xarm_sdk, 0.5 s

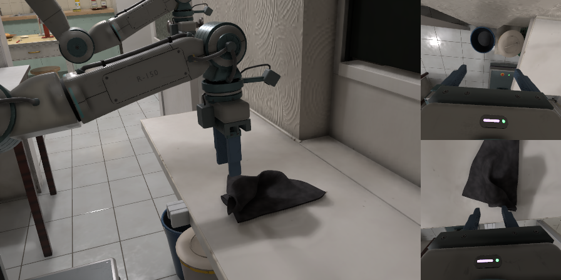R 488 -419 882, 1 -5 -100, 2 -100 5, 49. L 600 239 952, 0 0 -100, 0 -100 0, 110. Camera 276 -995 1185, 28 88 -39, 94 -32 -6
right.set_servo_cartesian([488.0, -419.3, 882.0, 177.3, -0.6, 1.0])
right.set_gripper_position(377)
left.set_servo_cartesian([599.6, 238.8, 951.8, -179.9, 0.1, 0.0])
left.set_gripper_position(850)

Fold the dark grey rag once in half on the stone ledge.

right.set_servo_cartesian([526.4, -353.9, 886.2, 176.0, 0.0, 17.5])
left.set_servo_cartesian([599.7, 239.5, 951.5, -179.9, 0.1, 0.0])
